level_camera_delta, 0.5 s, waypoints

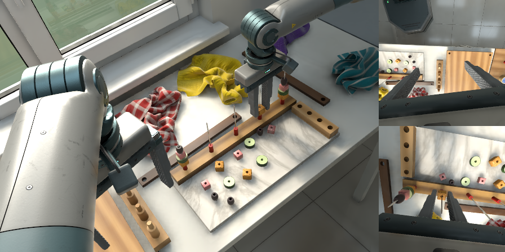R 92 703 639, 0 100 0, -82 0 -57, 31. L -162 479 245, 0 100 0, -70 0 -71, 128. Camera 780, -12 76 64, 99 15 0

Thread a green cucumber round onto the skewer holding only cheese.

R510494485500500500508 L500500500
